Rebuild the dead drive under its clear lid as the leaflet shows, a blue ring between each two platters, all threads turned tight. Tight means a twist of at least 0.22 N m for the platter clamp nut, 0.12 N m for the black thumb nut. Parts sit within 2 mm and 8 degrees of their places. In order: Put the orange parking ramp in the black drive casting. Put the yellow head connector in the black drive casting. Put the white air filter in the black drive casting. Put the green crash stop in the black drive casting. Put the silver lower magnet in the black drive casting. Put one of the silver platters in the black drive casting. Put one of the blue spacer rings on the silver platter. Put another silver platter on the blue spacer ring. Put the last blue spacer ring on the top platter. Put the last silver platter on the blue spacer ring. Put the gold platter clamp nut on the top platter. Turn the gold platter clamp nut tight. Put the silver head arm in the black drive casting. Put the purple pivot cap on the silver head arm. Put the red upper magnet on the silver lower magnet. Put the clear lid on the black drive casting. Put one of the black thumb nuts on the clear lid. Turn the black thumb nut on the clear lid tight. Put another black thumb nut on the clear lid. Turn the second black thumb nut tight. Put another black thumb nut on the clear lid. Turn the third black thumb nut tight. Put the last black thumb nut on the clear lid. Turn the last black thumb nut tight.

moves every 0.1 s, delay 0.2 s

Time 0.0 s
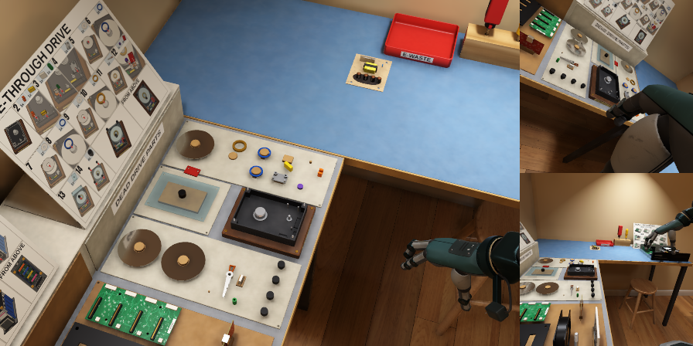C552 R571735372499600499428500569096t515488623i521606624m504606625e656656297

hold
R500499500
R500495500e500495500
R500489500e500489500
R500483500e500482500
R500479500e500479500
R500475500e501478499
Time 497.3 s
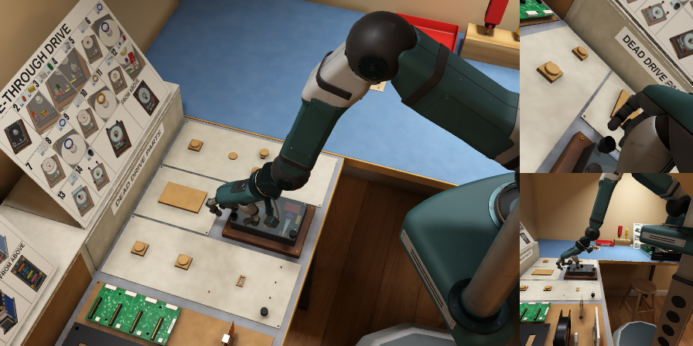C552 R481777435498600502406497534035t517516617i515589622m506544570e539642417

Rt498481502
R505512499t497480500i500502500
R506506498t498479499
R506498498501498500500t497477498
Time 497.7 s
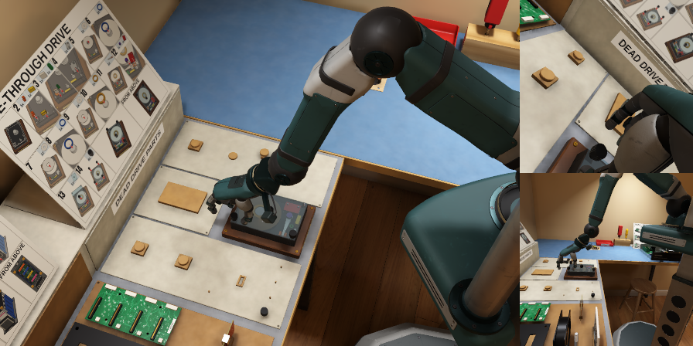C552 R480775435499600502406498534035t518517624i515590625m506544574e540641417

R503490499504493495500t498482498
R500483500506486489500t499497500
R498483500508477480500t499506501
R499486500508469474500t500508501
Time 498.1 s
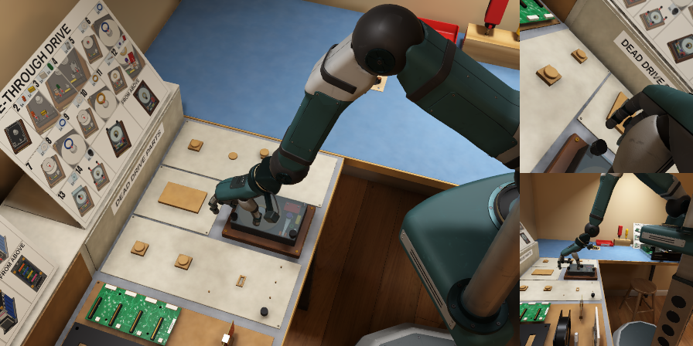C552 R482773435504600505404503528058t515494623i515590625m506544574e542638416

R499487500506464472500t500506501
R501487500504462472500
R501488500501461473500
R501489499499459476500
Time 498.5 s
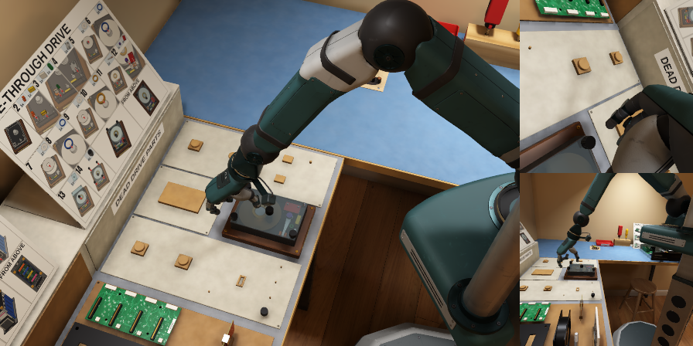C552 R483767436532592523408536487050t515502624i515590625m506544574e541637414

R501492498499454482500
R501495498499450488500
R501499498500446494500
R500501498500444498500
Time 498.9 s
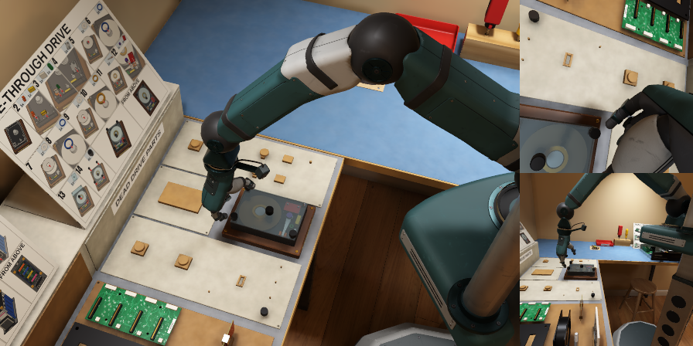C552 R483763436536581547446559440049t515503625i515590625m506544574e538642412

R499502498500443500500
R499502499500444500500
R499502501500445500500
R499502502500446500500
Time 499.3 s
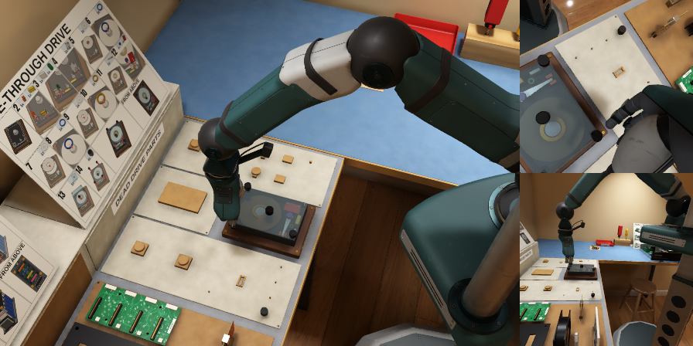C552 R482763436495580560507560421049t515503625i515590625m506544574e539640410

R499502502500451500500
R499502502500458500500
R499501502500468500500
R499500501500478500500
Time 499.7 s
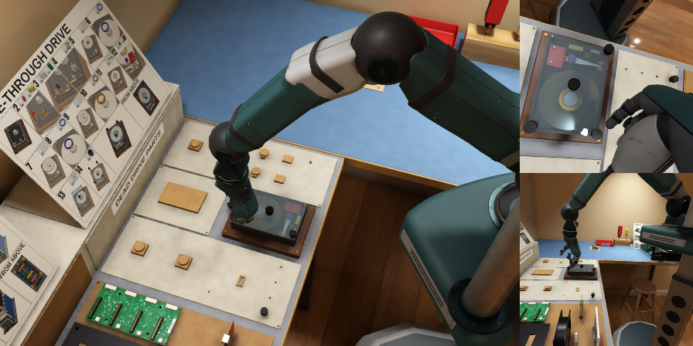C552 R480764436456580542558560445049t515503625i515590625m506544574e540638411

R499500501500488500500
hold
R500500500
hold
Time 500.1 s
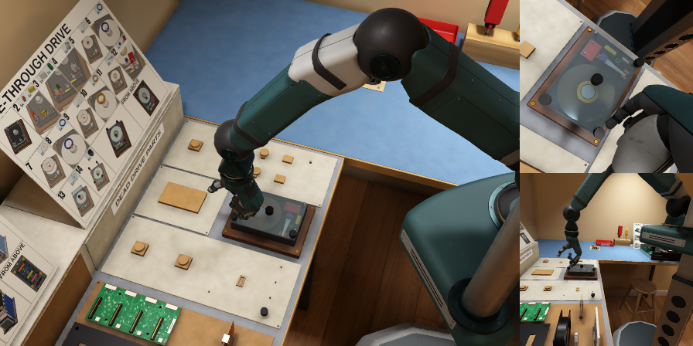C552 R479764436447580528571560463049t515503625i515590625m506544574e540638412

hold
R500504500
R500507500
R500508500
R499507500
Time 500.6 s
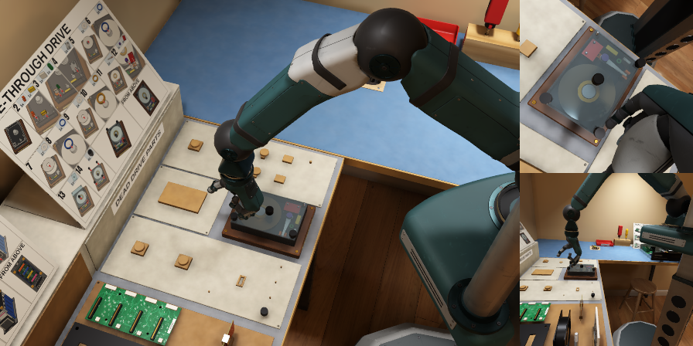C552 R479765435447580528571560463049t515503625i515590625m506544574e540639412

R496504502
R494502504500504500500
R497500506500524500500
R500500506500545500500
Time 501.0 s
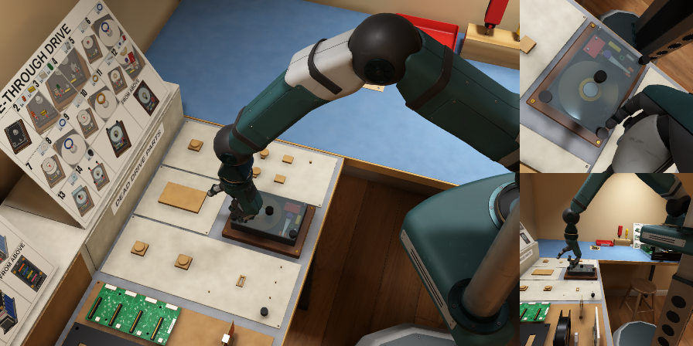C552 R478767436447580528571560463049t515503625i515591625m506544574e538641412

R503501505500557500500i501497501
R504501503500560500500i501496501
R505500502500561501500i500495501
R505500502501561501500i499494501
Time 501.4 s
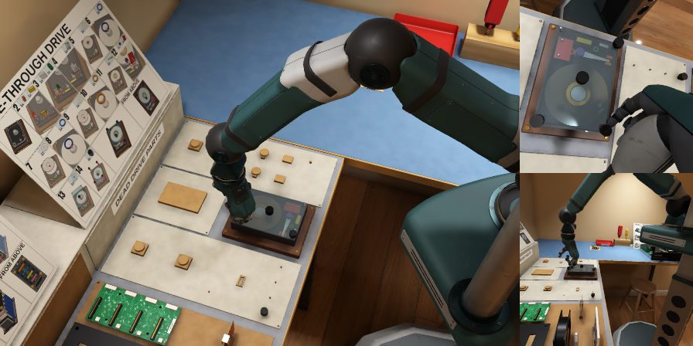C552 R480767439474580554536560429051t515503625i516593625m506544574e537644412

R505500501500560501500
R505500500500560500500i499494501
R505500499500560500500i499493500
R505500498500560500500
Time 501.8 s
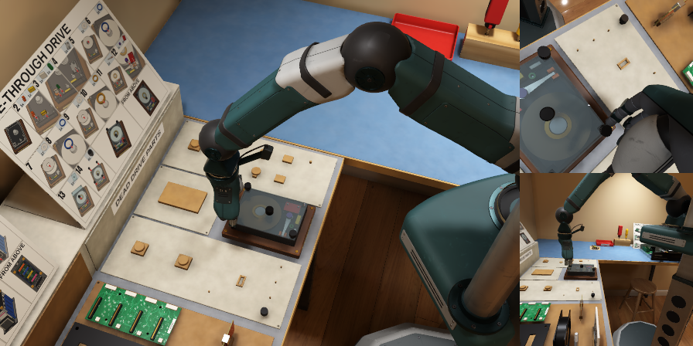C552 R484767439523580556470560426050t515503625i516593625m506544574e536645414

R504501497500560501500i499492500
R503500496500561501500
R503500495500561500500i499492501
R502500495500561500500
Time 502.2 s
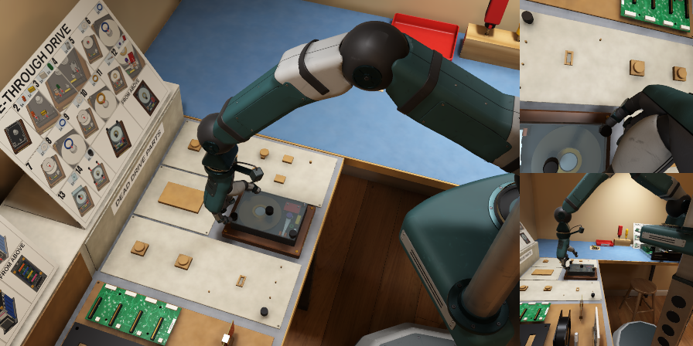C552 R486767436556580521425560473050t515503625i516592625m506544574e537646416

R501500495500560500500i499492501
R500500495500560500500i499491500
R499500495500560500500
R498500495500560500500
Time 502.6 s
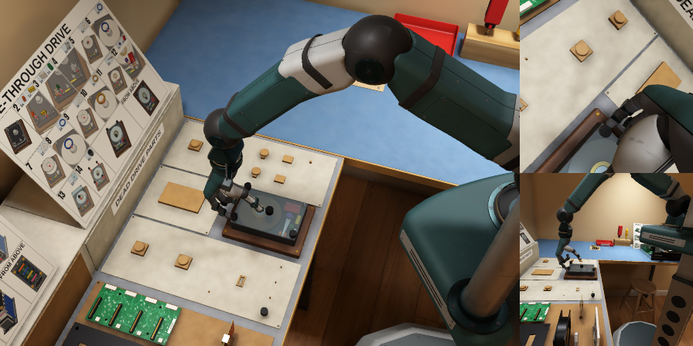C552 R486767432553580471430560538050t515503625i515591625m506544574e538644417

R498500496500561499500
R497499497499560499500
R496500498500560499500i500491501
R496500499500560500500
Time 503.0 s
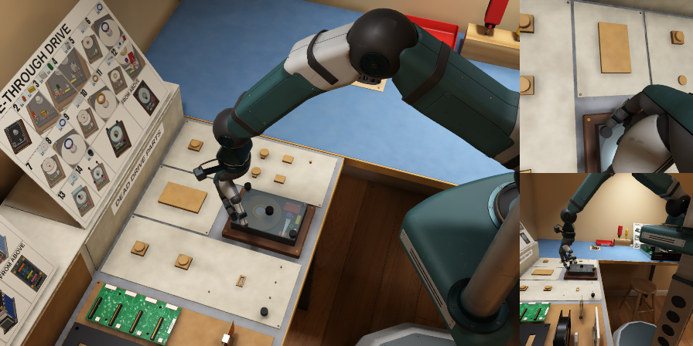C552 R482767429513580441482560578050t515503625i515591625m506544574e540642417

R496500500500560500500i500490501
R496500500500561499500
R496500501500561499500
R497500502500561500500
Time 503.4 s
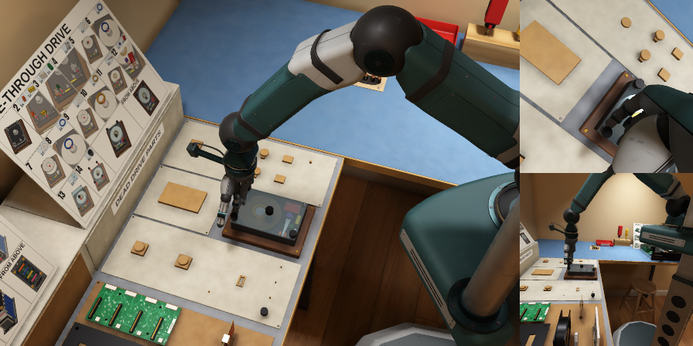C552 R478767430465580451545560565050t515503625i515591625m506544574e540640415

R497500503500560500500i499489500
R498500503500556500500
R501500502500537500500
R505500500500512500500
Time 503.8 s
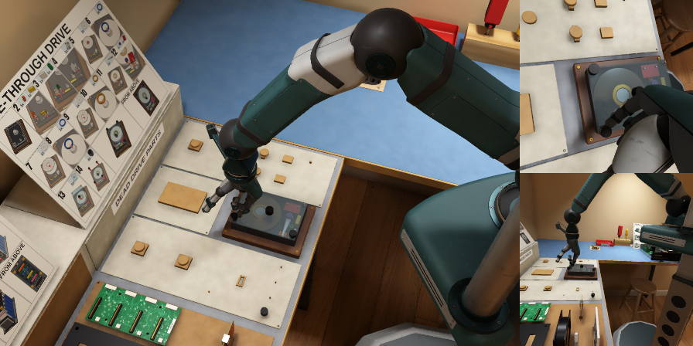C552 R477767434440580493579560509049t515503625i515591625m506544574e539640413

R505499499500480500500
R502499499500456501500
R500500499500443501500i500497501
R500500499500441500500i501499501
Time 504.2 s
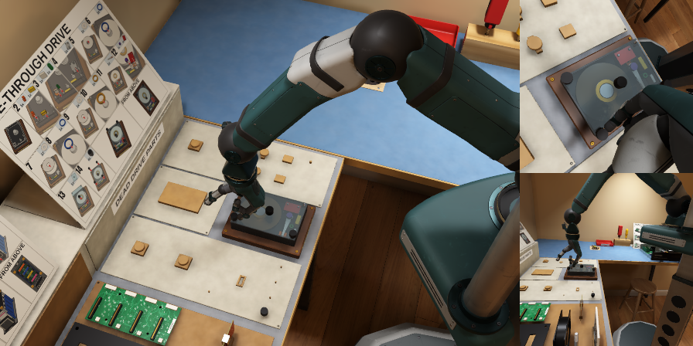C552 R479767434440580494580560508046t515503625i514584625m506544574e540639414

R500500499500440500500i501500501
R501500499500440500500i501500500
R501500499500440500500i501501500
R502500499500441500500i501501499
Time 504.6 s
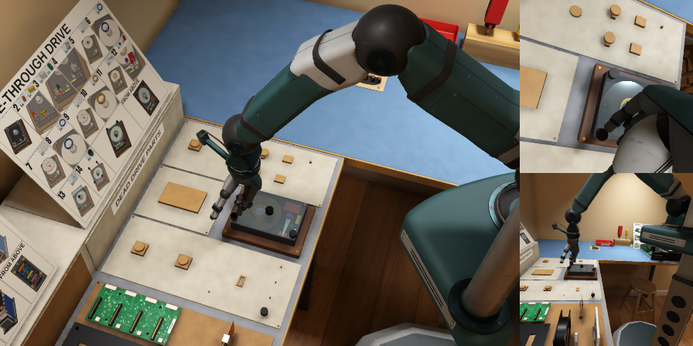C552 R480767432464580451548560564047t515503625i514586626m506544574e540640417

R502500500500441501500i501502499
R502500500500441501500i500503500
R502500500500440500500i500503500
R502500500500440500500i500502500
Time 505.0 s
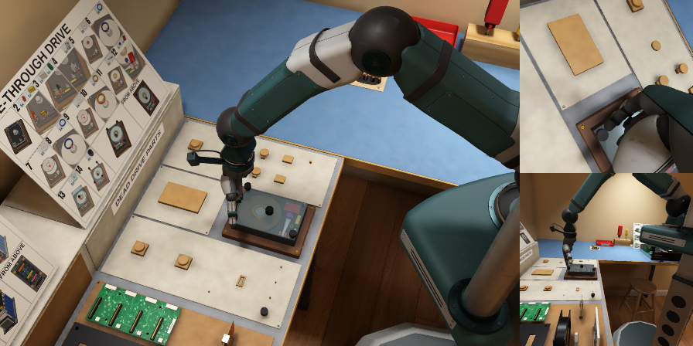C552 R482767431512580441484560578048t515503625i515587625m506544574e539643418

R502500501500441500500
R501500502500440500500
R500500502500440500500
R501500501500440500500
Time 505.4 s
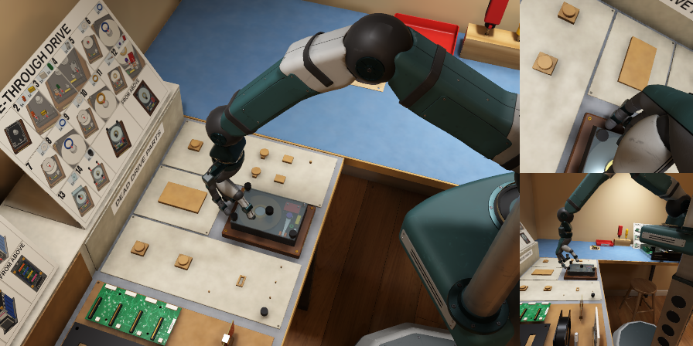C552 R484767432552580470431560540049t515503625i515590625m506544574e537646418

R501500501500441500500
R500500502500441500500
R499500502500440500500
R499499501500440500500
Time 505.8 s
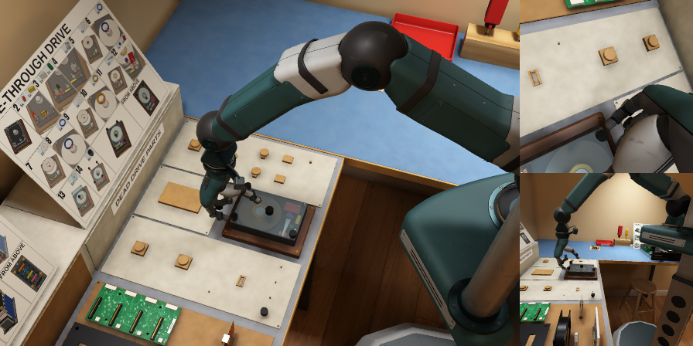C552 R485768435557580519424560475049t515503625i515590625m506544574e536647415

R500499501500441500500
R499500501500441500500
R499500500500441499500
R498500500500440499500
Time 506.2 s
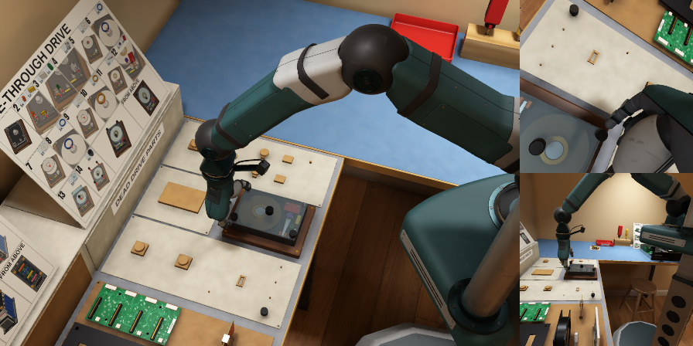C552 R483767437523580556469560426049t515503625i515590625m506544574e536645412

R499500500500441500500
R499500500500441500500
R499499499500441500500
R498499499500444500500
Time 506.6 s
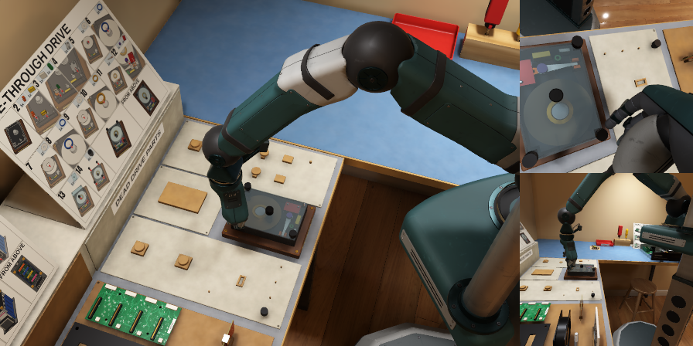C552 R480768437474580554535560428049t515503625i515590625m506544574e538642411

R499500499500464500500
R500500500500486500500
hold
hold
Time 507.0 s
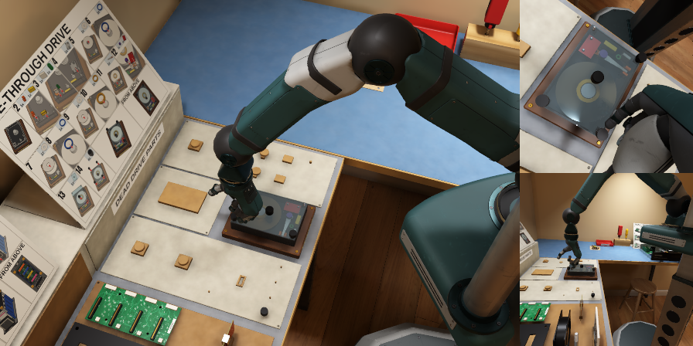C552 R479767436447580528570560462049t515503625i515590625m506544574e539640412

R496500502
R493500504500504500500
R496500505500524500500
R500500505500545500500
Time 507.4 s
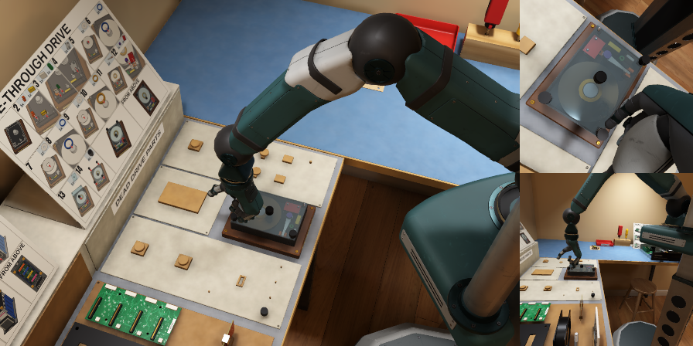C552 R478767436447580528570560462049t515503625i515590625m506544574e538641412

R503501505500557500500
R503500504500560500500i499497501
R504500503501560501500i499496501
R505501501501561501500
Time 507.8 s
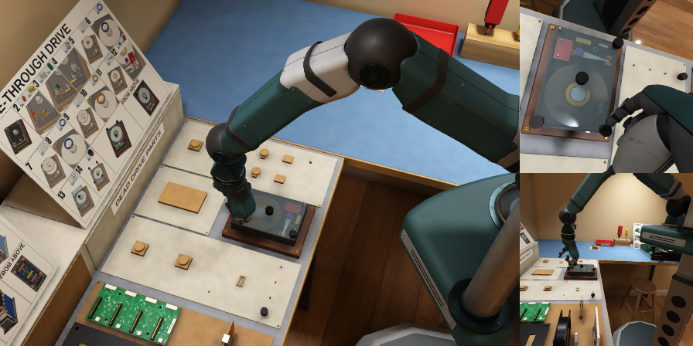C552 R480767439474580554536560429050t515503625i516593625m506544574e537644413

R505501500500560501500i499494500
R505501500500561500500i499494500
R505500499500560500500i499494500
R505500498500561501500i499494500
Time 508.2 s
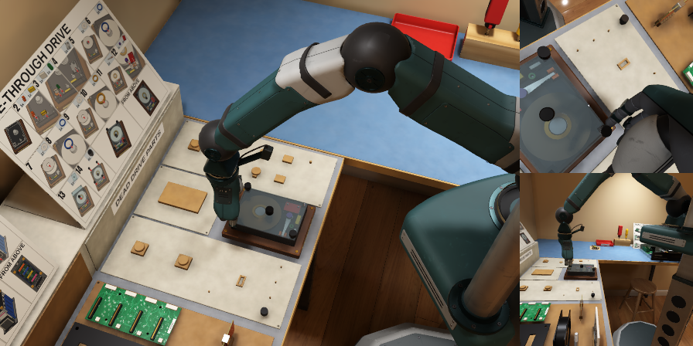C552 R484767438522580556471560426050t515503625i516592625m506544574e536646414

R504500497500561501500i499493500
R504500496500561500500
R503500495500560500500
R502500495500560500500i499492501
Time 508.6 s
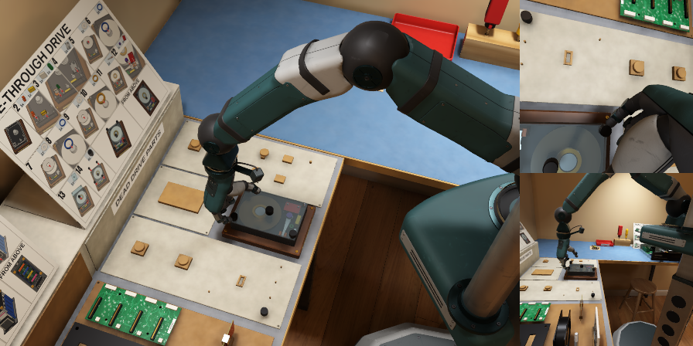C552 R486767436557580520425560473050t515503625i515592625m506544574e537646416

R501500495500561500500
R500500495500561500500
R499500495500560500500
R498500495500560500500i500491501
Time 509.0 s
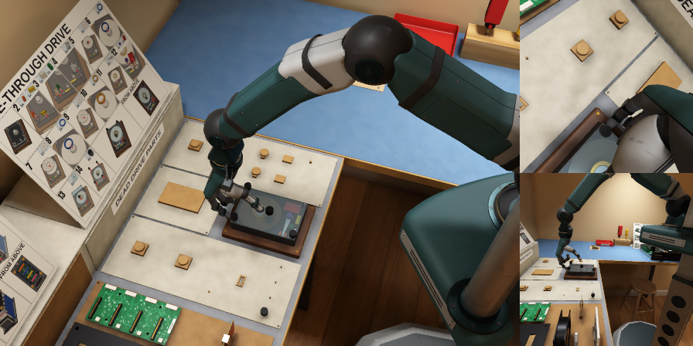C552 R486767432553580471430560538050t515503625i515592625m506544574e538644417

R497500496500560500500
R496500497500560499500
R496500498499561499500
R496500499500561499500i500490500
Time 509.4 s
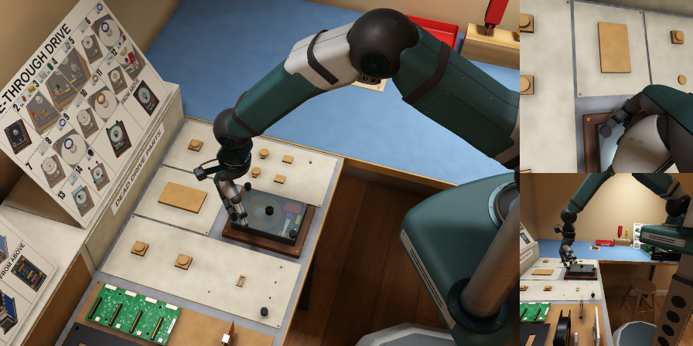C552 R482767429513580442481560578050t515503625i515592625m506544574e540642417

R496500500500560500500
R496500500500560500500i500490500
R496500501500560500500
R496500503500560499500
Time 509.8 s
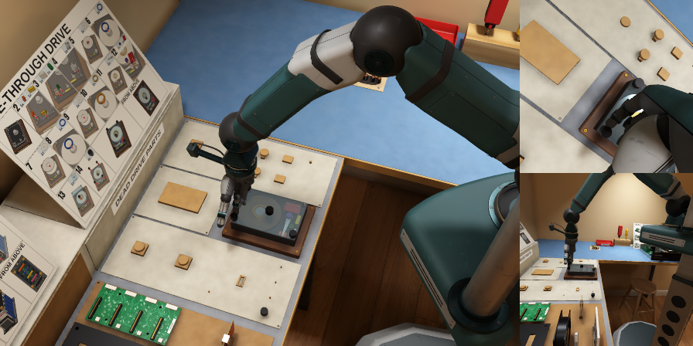C552 R479767430465580451546560565050t515503625i515591625m506544574e540640415

R496500504500560500500i500489501
R497500504500557500500
R501499502500537500500
R505499500500512500500
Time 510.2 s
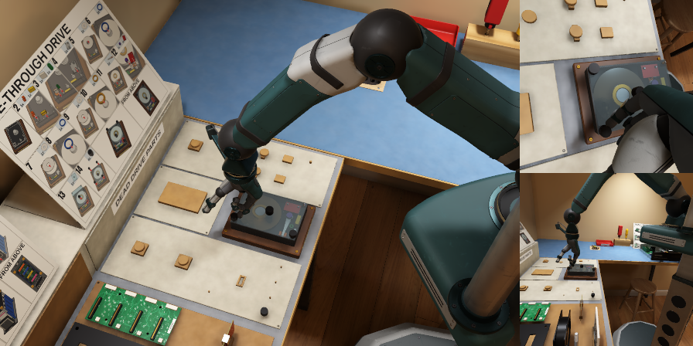C552 R477768434440580493579560509049t515503625i515591625m506544574e539640413

R505500499500480501500
R502500499500456501500
R500500499500443500500i501497500
R500500499500441500500i501499500
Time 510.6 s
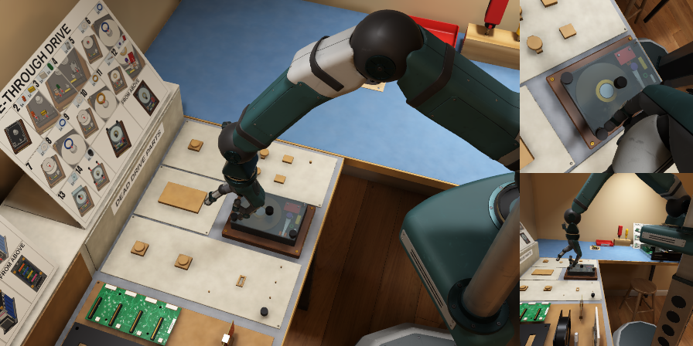C552 R479768434440580494579560508046t515503625i515585626m506544574e540639414

R500500499500441500500i501500500
R501500499500440501500i501500500
R501500499500440501500i501501500
R502500499500440500500i501502500
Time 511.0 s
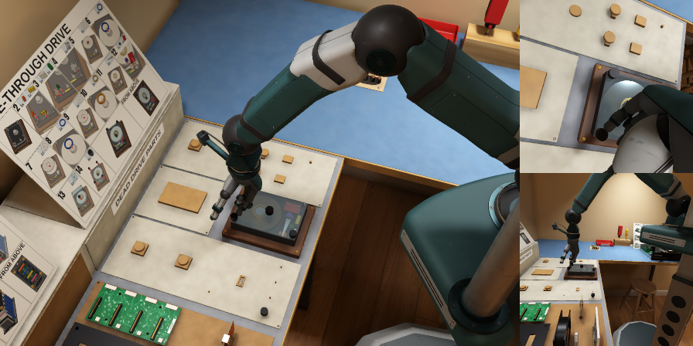C552 R480768432464580452548560564047t515503625i515585626m506544574e540640417

R502500500500440500500
R502500500500441500500i500503500
R502500501500441500500
R502500501500441500500i499502500
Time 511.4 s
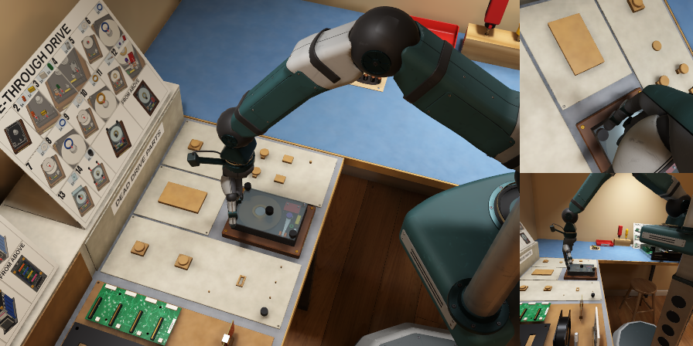C552 R482768431513580441483560578048t515503625i516587626m506544574e539643418

R501500501500441500500
R501499501500440500500
R501500501500440500500
R501500501500441500500
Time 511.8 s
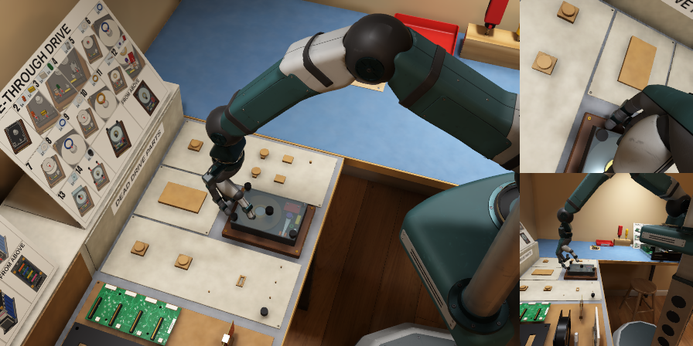C552 R484768433552580470431560539049t515503625i515590626m506544574e537646418

R500500501500441500500
R500499502500441500500
R500500502500441500500
R499500502500440500500
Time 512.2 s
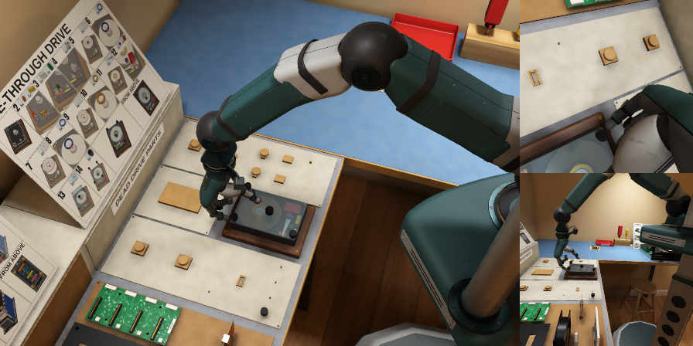C552 R484768435557580519424560474049t515503625i515590626m506544574e536647415

R499500501500440500500
R499499501500441500500
R499500500500441500500
R498500500500440500500
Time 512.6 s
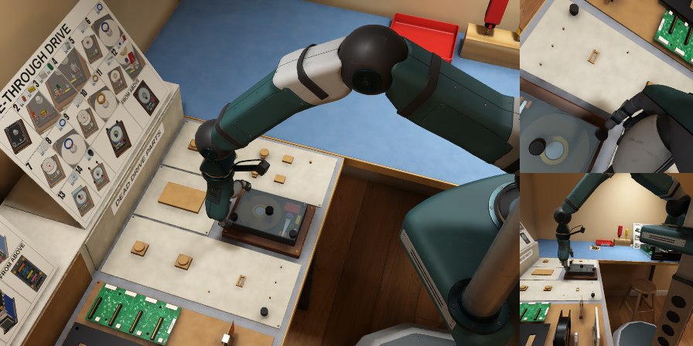C552 R483768437523580556469560426049t515503625i515590626m506544574e536645413

R498500500500441500500
R499500500500441500500
R499499499500441499500
R499499499500444500500
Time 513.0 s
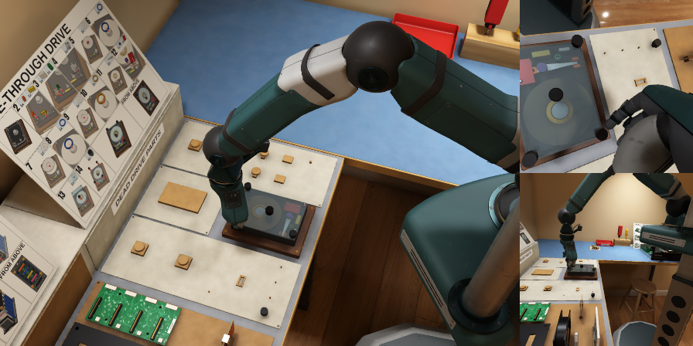C552 R480768437474580554534560428049t515503625i515590626m506544574e538642411

R500500499500464500500
R500500500500485500500
hold
hold
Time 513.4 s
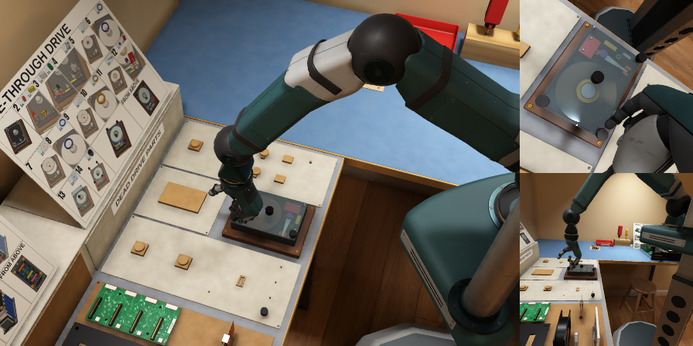C552 R479768436447580528570560462049t515503625i515590626m506544574e539640412

R496500502
R493500504500505500500
R496500505500524500500
R500500505500545500500i500499500
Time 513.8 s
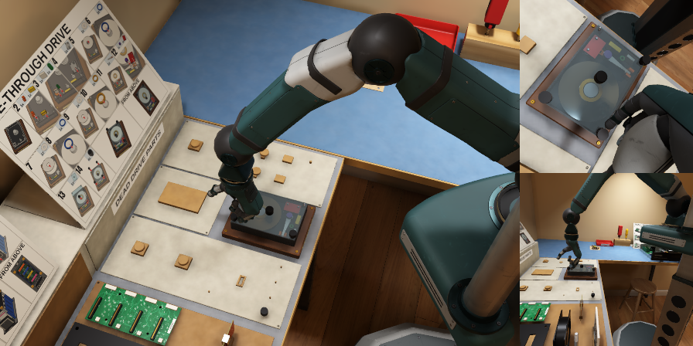C552 R478768436447580528571560463049t515503625i515591626m506544574e538641412

R502501504500557500500i500497500
R503501504500560501500i500496500
R505500503501560501500i500495500
R506500502500560501500
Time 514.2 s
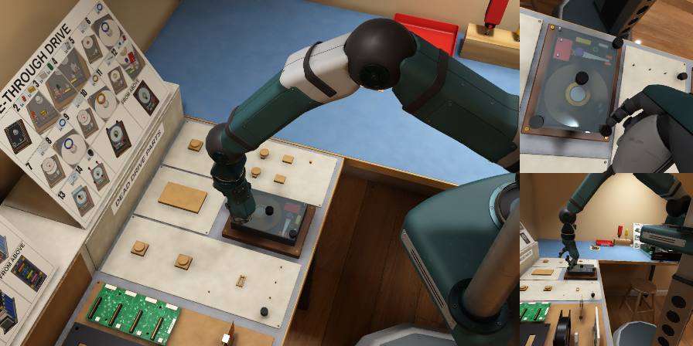C552 R479768439474580554536560428051t515503625i515593625m506544574e537644412

R505500501500560500500i499494500
R505500499500561500500
R504500498500561501500i499493501
R505500498500560501500i499493501
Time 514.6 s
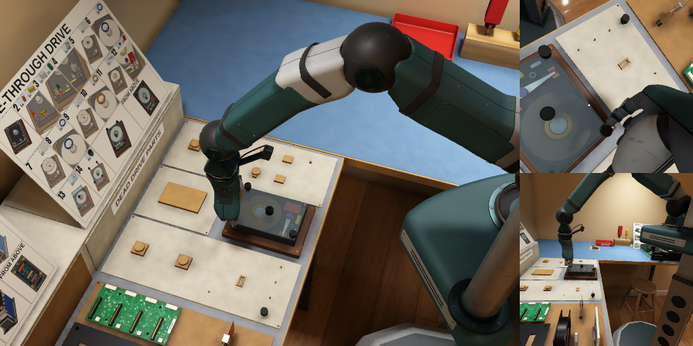C552 R484768439523580556471560426050t515503625i516593625m506544574e536646414

R505500497500560500500i499493501
R504500496500560500500
R502500495500561500500i499492501
R502500495500561500500
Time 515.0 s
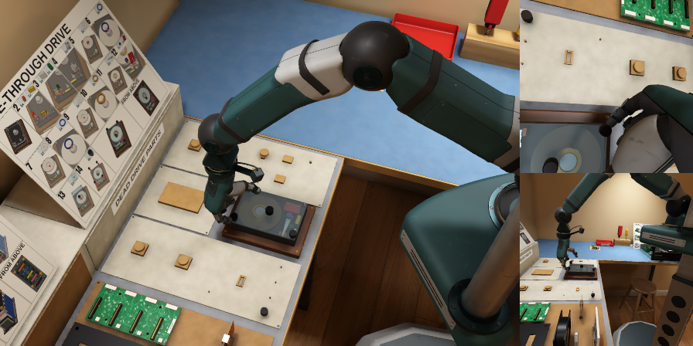C552 R486768436557580521425560473050t515503625i515592625m506544574e537646416

R501500495500561500500
R500500495500560500500i500492500
R499500495500560500500
R498500495500560500500i500492500
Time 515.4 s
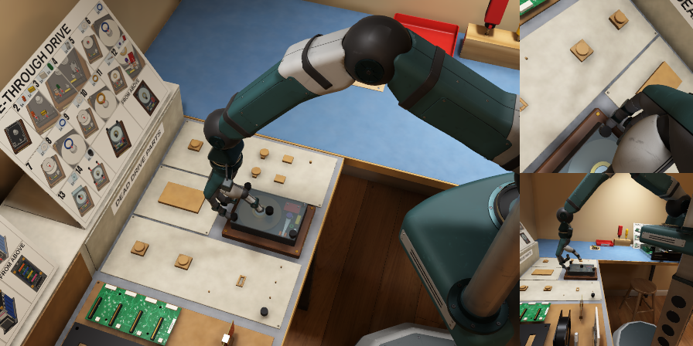C552 R486768432552580471430560539050t515503625i515591625m506544574e538644417

R497500496500560499500i500491500
R497500497500560499500
R497500498500560499500
R496500499500561500500
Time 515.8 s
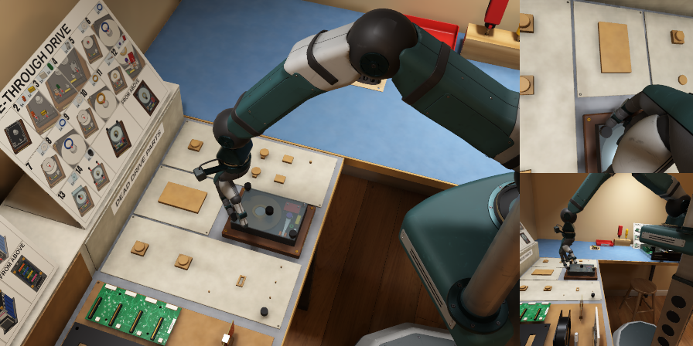C552 R482768429513580441482560578050t515503625i515591625m506544574e540642417

R496500500500561500500i499491501
R496500501500561499500
R496500502500560499500
R496500502500560500500
